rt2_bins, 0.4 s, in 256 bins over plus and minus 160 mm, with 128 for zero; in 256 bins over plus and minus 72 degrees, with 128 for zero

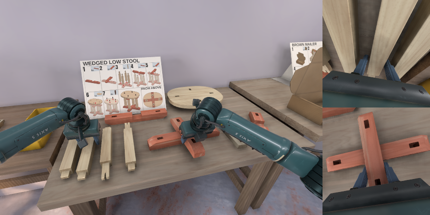R 551 -231 42, 43 2 -90, 7 -100 1, 44. L 643 162 17, 31 0 -95, 0 100 0, 46. Base. Camera 117 -20 468, 84 -19 -51, -22 -98 0

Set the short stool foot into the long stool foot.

0 127 128 119 129 123 128 176 128 128 128 128 128 128 149 128 128 128
